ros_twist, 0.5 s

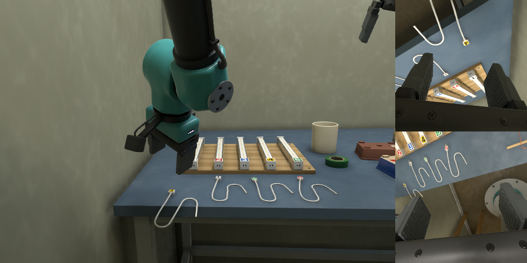R 514 -264 332, 36 1 -93, -64 -73 -25, 94. L 694 137 123, 41 -7 -91, 85 38 36, 70. Camera 165 329 297, 88 -42 -22, -44 -90 -4

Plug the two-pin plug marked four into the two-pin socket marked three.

right_twist: {linear: {x: 0.000, y: 0.000, z: 0.000}, angular: {x: 0.00, y: 0.00, z: 0.00}}
right_gripper: {position: 0.094}
left_twist: {linear: {x: 0.067, y: -0.020, z: -0.106}, angular: {x: -0.42, y: 0.06, z: 0.94}}
left_gripper: {position: 0.070}
